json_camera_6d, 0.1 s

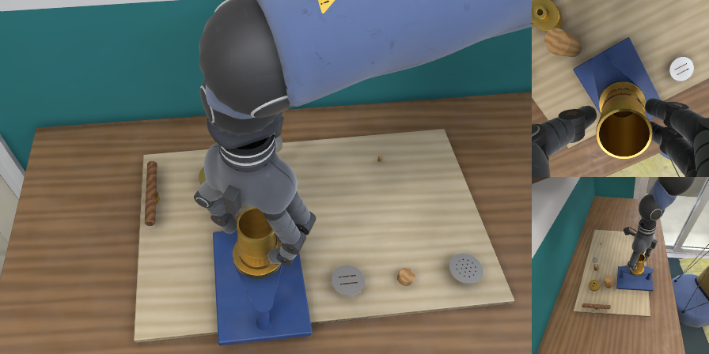R -15 76 690, 2 58 81, 90 34 -28, 56, tips 0 -40 177, 15 39 178, -15 39 178. Camera 1551, -1 -59 -81
{"arm": {"position": [-0.015, 0.076, 0.690], "rotation": [0.440, -0.735, 0.517, 0.898, 0.344, -0.275], "gripper": 0.056, "thumb": [0.000, -0.040, 0.177], "index": [0.015, 0.039, 0.178], "middle": [-0.015, 0.039, 0.178]}}

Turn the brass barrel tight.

{"arm": {"position": [-0.015, 0.076, 0.689], "rotation": [0.019, -0.806, 0.591, 1.000, 0.001, -0.032], "gripper": 0.056, "thumb": [0.000, -0.040, 0.177], "index": [0.015, 0.039, 0.178], "middle": [-0.015, 0.039, 0.178]}}
